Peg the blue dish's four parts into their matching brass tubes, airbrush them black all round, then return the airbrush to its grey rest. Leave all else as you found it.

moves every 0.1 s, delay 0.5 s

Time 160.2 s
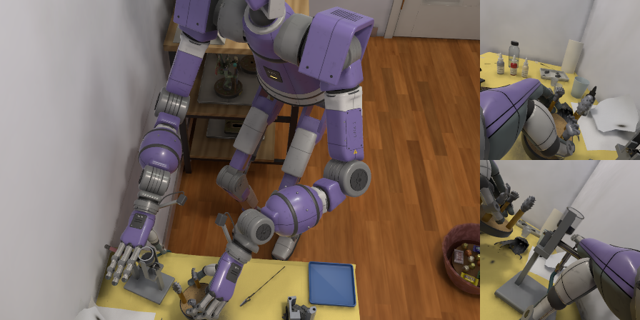C549 R431774398490587452474451416096t547469611i526649589m504653602r482645597e443746516 L468764373425565489492508599061t515490623i520414625m504414625r487402621e564741445

L499500499499498498500
L499500498499498498500
L500500498499498498500
L500500498499497498500
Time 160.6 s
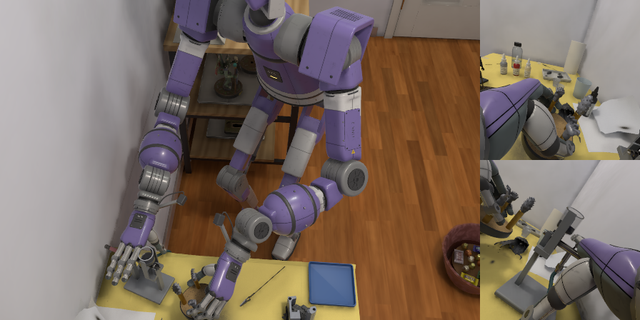C549 R431774398490587452474451416096t547469611i526649589m504653602r482645597e443746516 L468764373425565486489508599061t515490623i520414625m504414625r487402621e563742446

L500500499499498498500
L499500500499498497500
L500499499498498497500
L500499499498498497500
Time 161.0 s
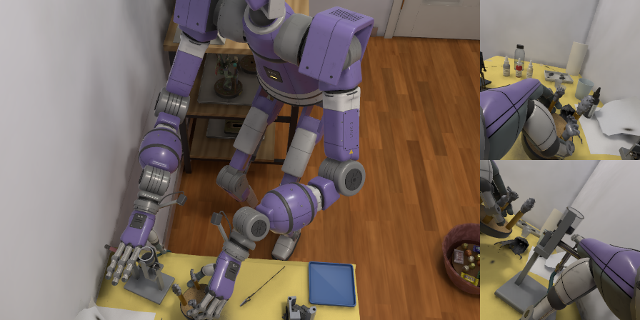C549 R431774398490587452474451416096t547469611i526649589m504653602r482645597e443746516 L468764373427567483487510599061t515490623i520414625m504414625r487402621e561743447

L501500498498498497500
L500500498498498496500
L500501499498497496500
L500501499498498496500
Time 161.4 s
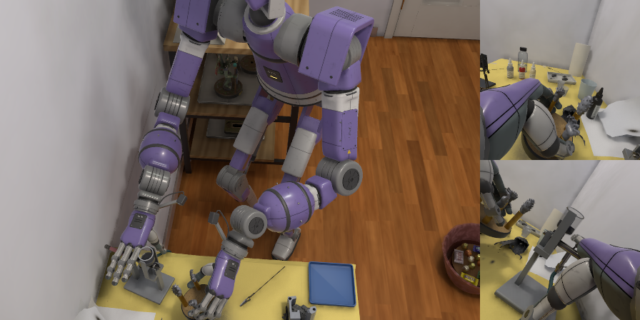C549 R431774398490587452474451416096t547469611i526649589m504653602r482645597e443746516 L468764373430569480484512598061t515490623i520414625m504414625r487402621e560744448

L501501499498498496500
L501501498498498496500
L500502499498498496500
L500503499498498496500
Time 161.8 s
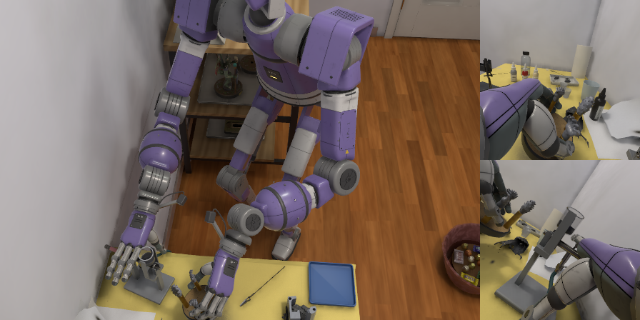C549 R431774398490587452474451416096t547469611i526649589m504653602r482645597e443746516 L468764372434571475481516597061t515490623i520414625m504414625r487402621e558744449

L500503499498498496500
L500503498497497496500
L500504498497497496500e496500500
L500504498497498496500
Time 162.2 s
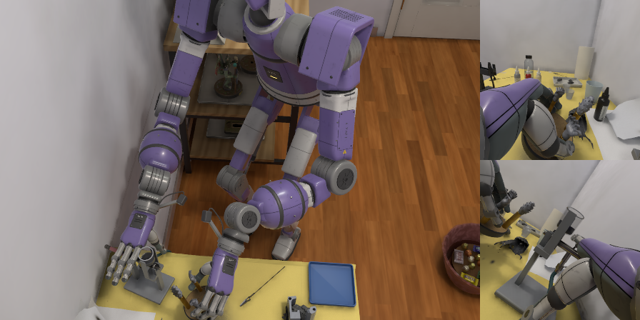C549 R431774398490587452474451416096t547469611i526649589m504653602r482645597e443746516 L469765372438573471479520596061t515490623i520414625m504414625r487402621e557745450

L501504498498498496500
L500504499498498496500
L499504498498498496500
L499503498498498497500
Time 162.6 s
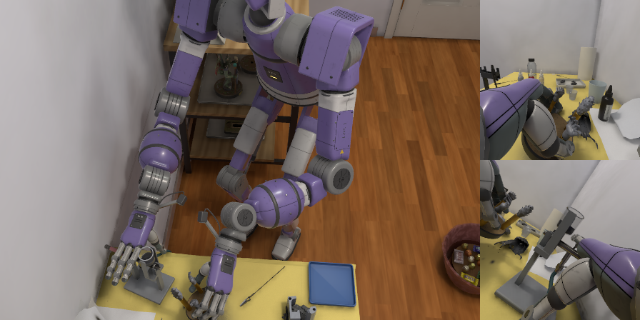C549 R431774398490587452474451416096t547469611i526649589m504653602r482645597e443746516 L469766372442575467478524594061t515490623i520414625m504414625r487402621e555746451

L500502498498498498500
L500502499498498498500
L500502498499498498500
L499501498499498499500
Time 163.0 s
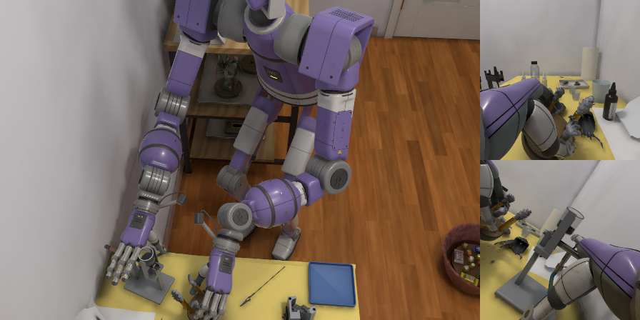C549 R431774398490587452474451416096t547469611i526649589m504653602r482645597e443746516 L470768371448576462476529592061t515490623i520414625m504414625r487402621e553746452

L500500498499498499500
L500501500499498500500
L500501501499497500500
L500501502499497500500
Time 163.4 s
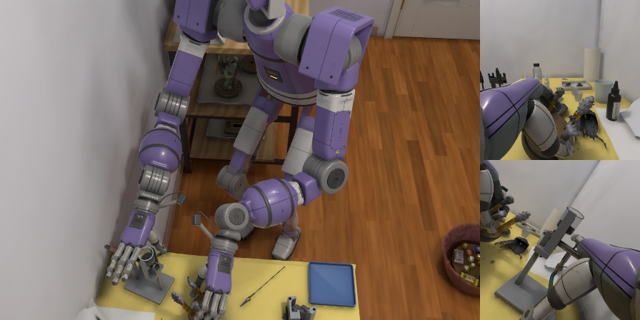C549 R431774398490587452474451416096t547469611i526649589m504653602r482645597e443746516 L470769371451576458474533591061t515490623i520414625m504414625r487402621e552746452

L501500503t503464494i501522498m499510498r502508501
hold
hold
hold
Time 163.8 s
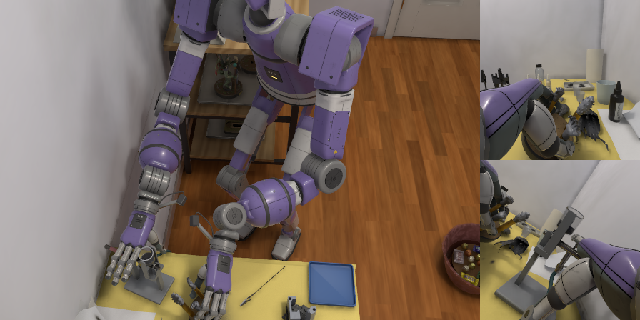C549 R431774398490587452474451416096t547469611i526649589m504653602r482645597e443746516 L470770371452576456471534590061t515490623i520414625m504414625r487402621e550747453

hold
L501500501499499500500
L502501504499498500500
L503502508499497500500
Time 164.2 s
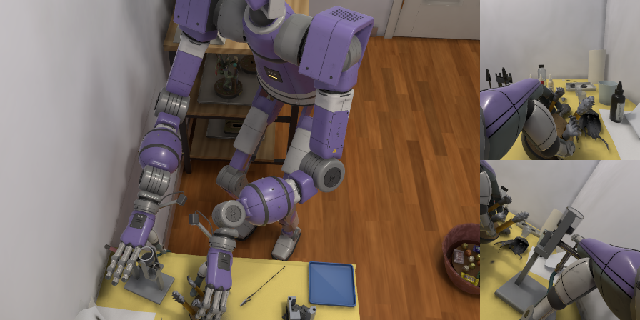C549 R431774398490587452474451416096t547469611i526649589m504653602r482645597e443746516 L470770372453575454469535589061t515491623i521415625m504414625r488402621e550748455

L503502509
L504502510499498500500
L504503510499498500500
L504503509499498500500
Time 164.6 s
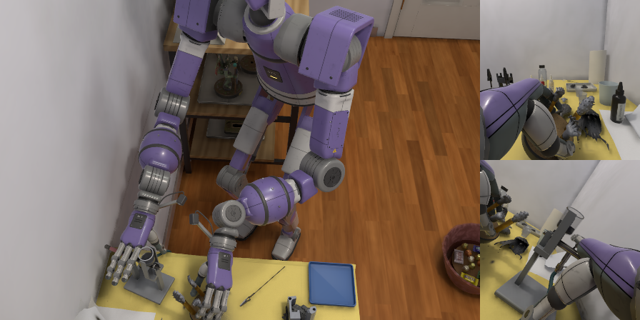C549 R431774398490587452474451416096t547469611i526649589m504653602r482645597e443746516 L471770372453575453469535588061t515491623i521416625m504414625r488403621e550748455

L503503509499498500500
L503503507499498500500
L502504506499498500500
L501502503499497500500e502500499
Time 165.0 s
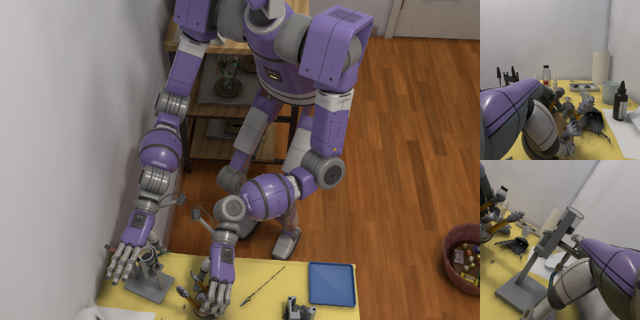C549 R431774398490587452474451416096t547469611i526649589m504653602r482645597e443746516 L473771376454574450465536586061t515491623i521416625m504414625r488403622e551749459

L501502502e502499496
R499523503 L501501501499498500500e502498495
L500502501499498500500e501498496
L499501500499498500500e499499497
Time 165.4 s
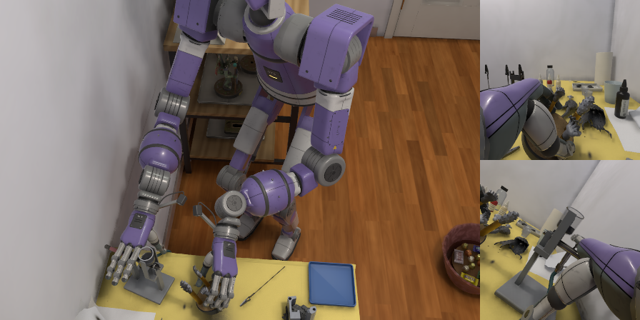C549 R431774398490587452474451416096t547469611i526649589m504653602r482645597e443746516 L474772380455573448462538585061t515491623i521416625m504414625r488403622e552751463

L500500499500498500500
R500523503 L500500499500498500500
L499499499499497500500
hold
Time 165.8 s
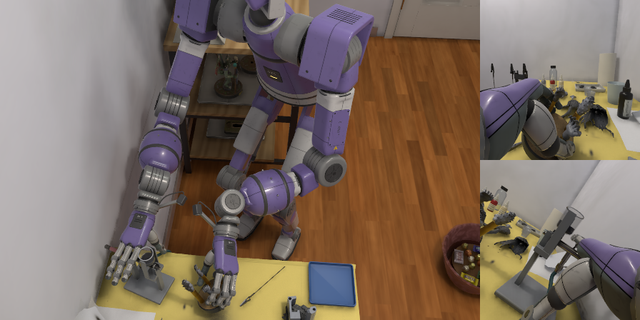C549 R431774398490587452474451416096t547469611i526649589m504653602r482645597e443746516 L475773381456571445459539583061t515491623i521416625m504414625r488403622e553751462

L499499499499498500500
L500499499499498500500e498499498
L499498499500497501500e499498495
L499498499500497501500t501463494i500520499e499498494
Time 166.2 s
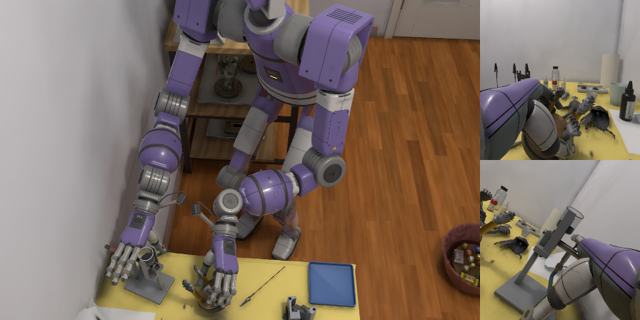C549 R431774398490587452474451417096t547469611i526649589m504653602r482645597e443746516 L475773381457570443457539581061t515491623i521416625m504414625r488403622e552751462

L499498499500498502500e500498494
L499498499500498502500
L499497499500498503500
L499497500501498503500
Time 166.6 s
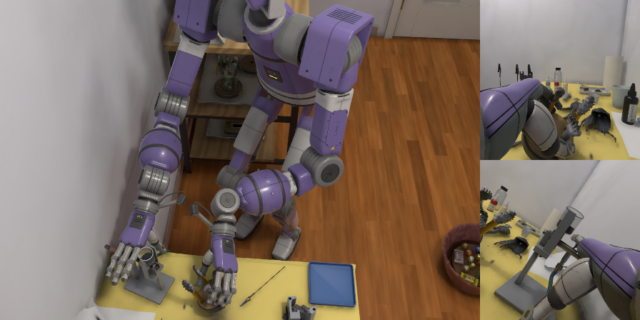C549 R431774398490587452474451417096t547469611i526649589m504653602r482645597e443746516 L475773381459569441453540579061t515491623i521416625m504414625r488403622e551751462

L499497501501497504500
L498497501501497504500e498500499
L499497500502498504500
L499497500502498505500e501498495
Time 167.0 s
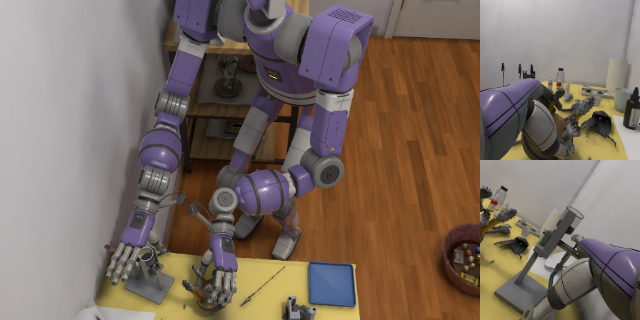C549 R431774398490587452474451417096t547469611i526649589m504653602r482645597e443746516 L475772381458567439449539577061t514491623i521415625m504414625r488403622e550750460

L499497500502497505500
L498497501501497505500t504463494r501507500e500499497
L498498501502498505500
L499498501502498506500
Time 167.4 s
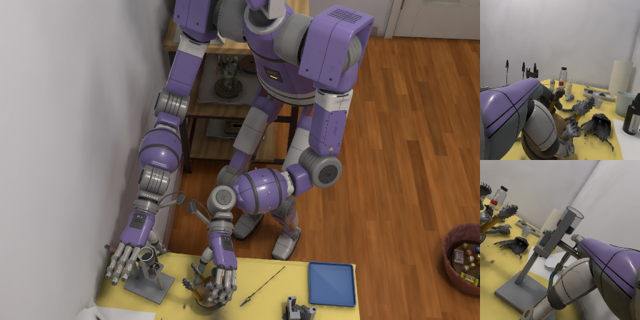C549 R431774398490587452474451417096t547469611i526649589m504653602r482645597e443746516 L474770381457565438444535576061t514491623i521415625m504414625r488402622e549750461

L498498500503497506500m500509499r501509501e500499498
L498499500503497506500
L498499500502498506500e501497495
L498500501502498506500
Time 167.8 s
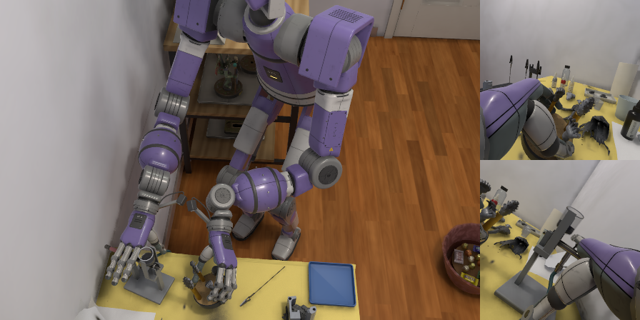C549 R431774398490587452474451417096t547469611i526649589m504653602r482645597e443746516 L474769382454563438439528574061t514491623i521415625m504414625r488402621e549750460

L498499500503497506500
L498500500504497506500
L498500500503497506500
L499500500503497506500
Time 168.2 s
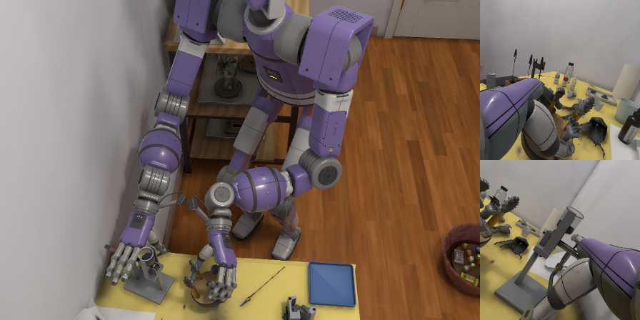C549 R431774398490587452474451417096t547469611i526649589m504653602r482645597e443746516 L473769382450561438434520573061t514491623i521415625m504414625r488402621e549749459

L498500501503497506500
R501520503
R501516503 L499501501
R502511502 L504506508500497501500
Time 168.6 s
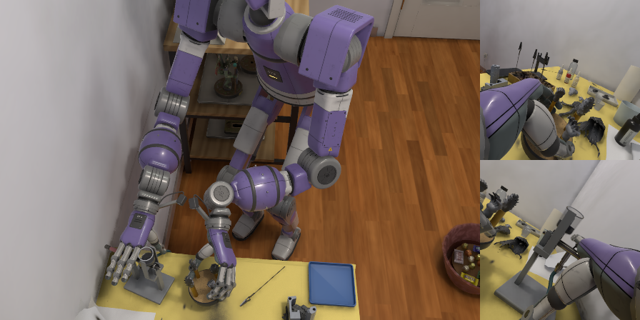C549 R431774398490587452474451417096t547469611i526649589m504653602r482645597e443745516 L472768383447558438430511571061t514491623i521415625m504414625r488402621e548749459

R502506501 L507512518501494501500e503505513
R501500501 L508516526501493502500e502506518
R500494501 L509517527501492502500e501506520
R500490501 L508517522501494501500t505464494m500509498
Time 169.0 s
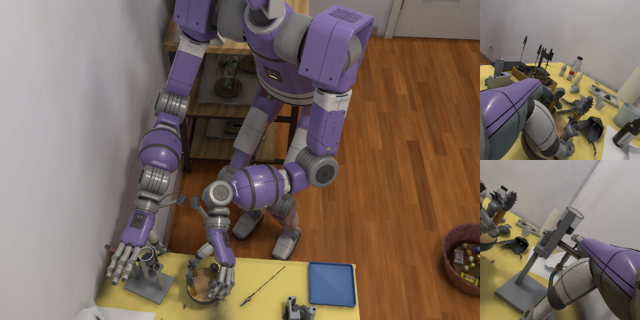C549 R431774398490587453474452416096t547469611i526649589m504653602r482645597e443746516 L472768383445556438427504569061t514491623i521415625m504414625r488402621e547750461

R501486500 L506515515501496500500
R501489500 L503512508500497500500
L501510504
L500506501
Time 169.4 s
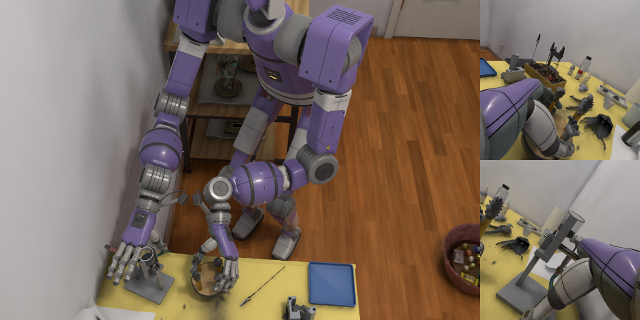C549 R432772398489589455474454415096t547469611i527646594m504653602r482645597e443745515 L475773391448555434422502563061t514491623i521415625m504414625r488402621e548752466

hold
L501501500501500500500
hold
L500499500500500500500
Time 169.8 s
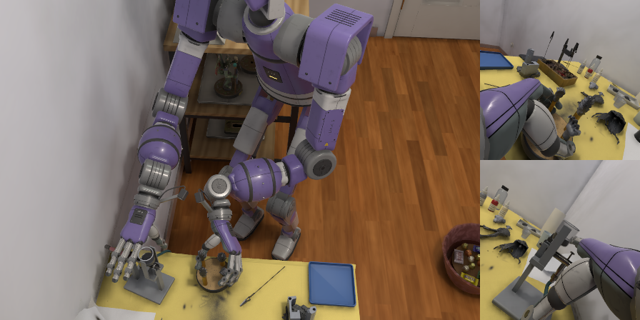C549 R432768398489589456474455414096t547469611i527644597m504653602r482645597e442745515 L477780396452555432418501558061t516491623i521415625m504415625r488403621e548753471

Lt501463493
hold
hold
L500499500
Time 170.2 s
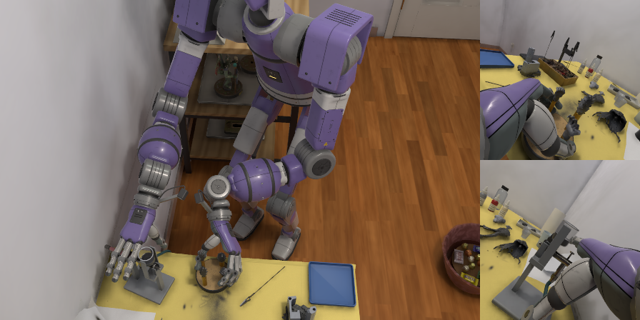C549 R432768398489589456474455414096t547469611i527644597m504653602r482645597e442745515 L476780396452555431418501558061t517491623i521415625m504415625r488403621e547753472

hold
hold
hold
Lt503466495i500520499r501508501
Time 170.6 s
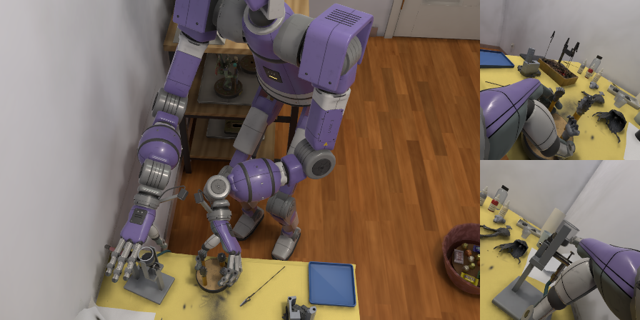C549 R432768398489589456475455414096t547469611i527644597m504653602r482645597e442745515 L476780396452555431418501558061t515490623i521415625m504415625r488403621e547753472

L500500500t501483499i500510500m500504499r500504500
Lt500500499i500500501m500500501r500499500
Lt500501500i500499500m500499500
Lt500501500i500499500m500498500r500498500
Lt500502501i500499500r500498500
Lt500502500i500498500m500497500r500497500
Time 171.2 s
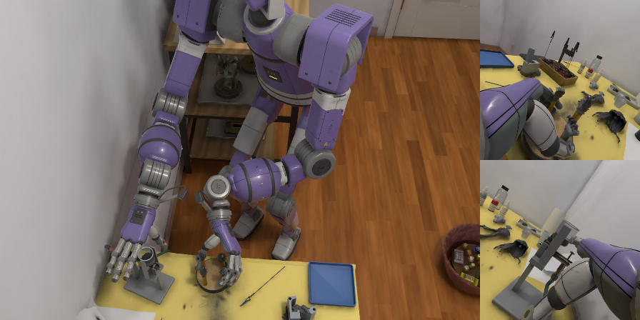C549 R432768398489589456475455414096t547469611i527644597m504653602r482645597e442745515 L476780396452555431418501558061t515490623i521415625m504415625r488403621e547753472

Lt500509500i500492500m500491500r500494500
Lt501515500i501487500m500486500r500494500
Lt501517499i501484498m500484500
Lt500511499i500490499
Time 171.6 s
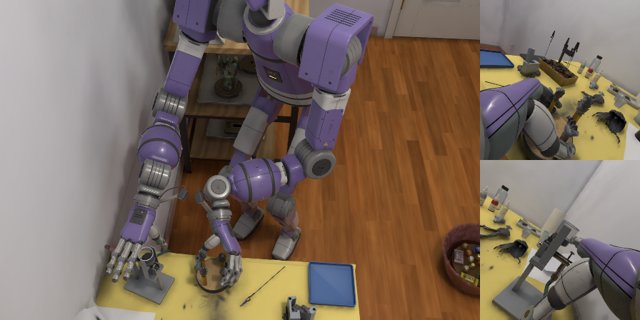C549 R432768398489589456475455414096t547469611i527644597m504653602r482645597e442745515 L476780396452555431418501558066t515493623i521412625m504413625r488401621e547753472

Lm500495500
hold
hold
hold
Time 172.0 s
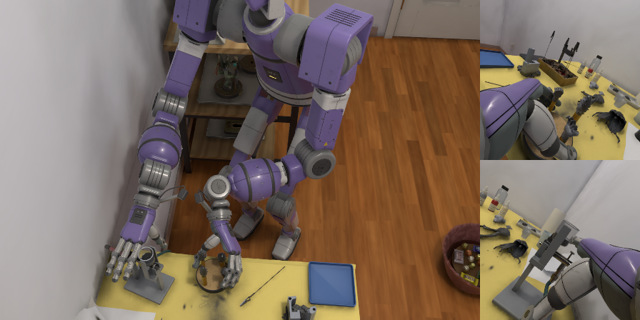C549 R432768398489589456474455414096t547469611i527644597m504653602r482645597e442745515 L476780396452555431418501558077t515498623i521407625m504407625r488396621e547753472

hold
hold
L505498507
L513494517
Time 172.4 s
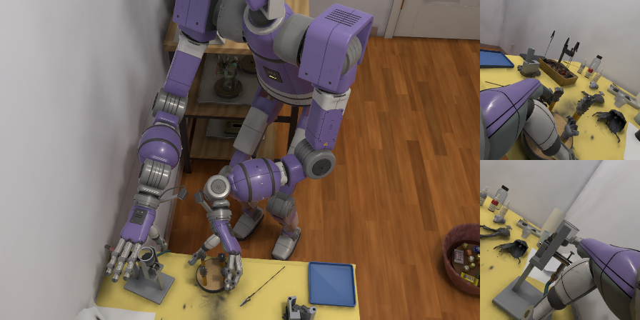C549 R432768398489589456474455414096t547469611i527644597m504653602r482645597e442745515 L476780396452555431418501558096t515513622i521394624m504394625r488394621e547753472

L520484525502503500500
L524472528505506500500e536502512
L521471517510511499500e536498499
L513480501516518498500e532494484
L506488489518523497500e528490472
L503491486518525496500e525487466
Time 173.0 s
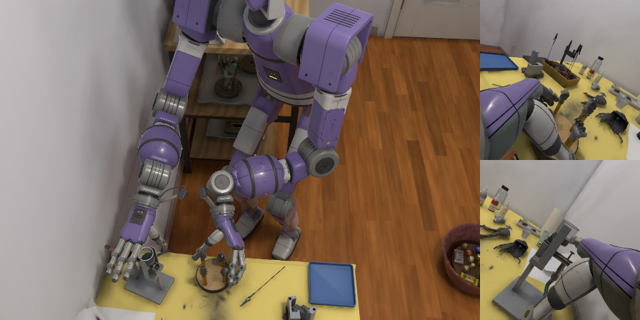C549 R432768398489589456474455414096t547469611i527644597m504653602r482645597e442745515 L480778401452555432419501558096t515513622i521394624m504394625r488394621e550754474

L503492486516526496500e525483462
L503494485513528496500e525479461
L503496485509529496500e526476464
L503497485506530497500e526473466
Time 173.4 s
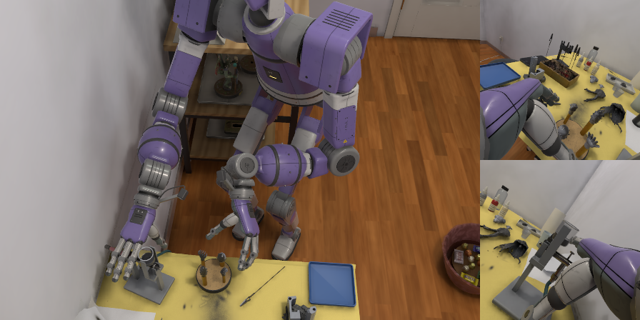C549 R432768398489589456475455414096t547469611i527644597m504653602r482645597e442745515 L486769406442566452431491572096t515513622i521394624m504394625r488394621e564753474

L503499485503530500500
L503502486499530503500
L504504486495530507500
L504505487493528510500
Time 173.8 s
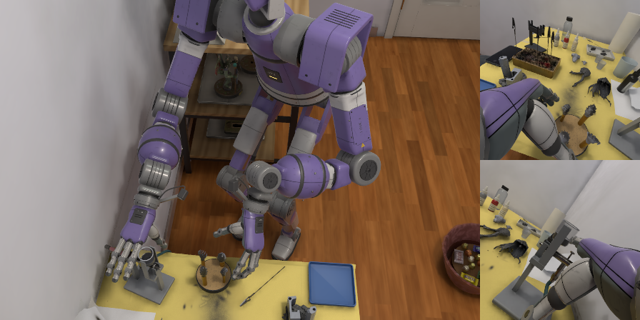C549 R432768398489589456474455414096t547469611i527644597m504653602r482645597e442745515 L487767403435575486457479588096t515513622i521394624m504394625r488394621e574747460

L503506489493525512500
L503507490493522514500
L503508490493519515500
L504509491493516514500
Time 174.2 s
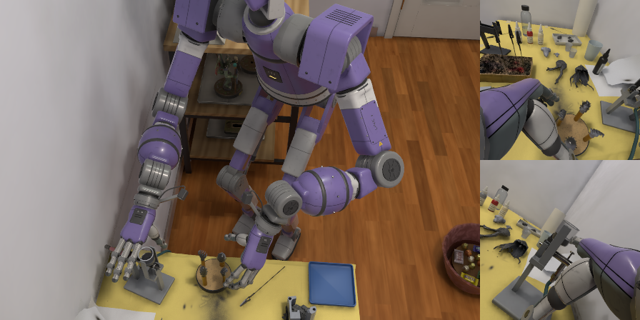C549 R432768398489589456475455414096t547469611i527644597m504653602r482645597e442745515 L488766397437575520502477597096t515513622i521394624m504394625r488393621e585736448

L503508490493516514500e484517506
L502507493494514513500e477525511
L501505496496512511500e476522509
L500502498497508507500e484511503
